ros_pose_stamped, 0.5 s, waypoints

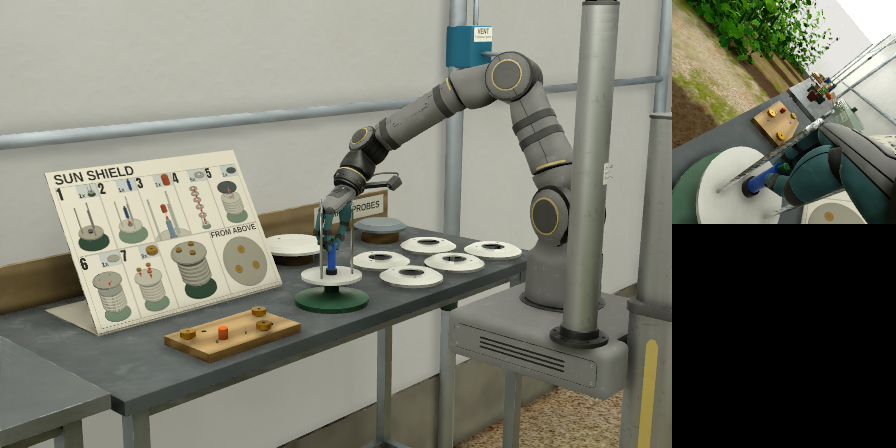R 431 209 953, -1 13 -99, -7 99 13, 6, tips 16 30 103, 15 52 106, 3 45 104. Base. Camera -686 1350 1355, 68 -70 -22, -72 -70 0
pose: {position: {x: 0.4313, y: 0.2090, z: 0.9530}, orientation: {x: 0.034, y: -0.997, z: -0.065, w: 0.005}}
gripper: {position: 0.0056}
thumb: {thumb_x: 0.0157, thumb_y: 0.0299, thumb_z: 0.1030}
index: {index_x: 0.0153, index_y: 0.0515, index_z: 0.1056}
middle: {middle_x: 0.0029, middle_y: 0.0449, middle_z: 0.1044}
base: {forward: 0.0000, left: 0.0000, turn_left: 0.000}

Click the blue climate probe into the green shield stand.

pose: {position: {x: 0.4309, y: 0.2071, z: 0.9418}, orientation: {x: 0.033, y: -0.997, z: -0.062, w: 0.008}}
gripper: {position: 0.0000}
thumb: {thumb_x: 0.0157, thumb_y: 0.0514, thumb_z: 0.0932}
index: {index_x: 0.0169, index_y: 0.0308, index_z: 0.0970}
middle: {middle_x: 0.0038, middle_y: 0.0381, middle_z: 0.1008}
base: {forward: 0.0001, left: -0.0002, turn_left: 0.000}
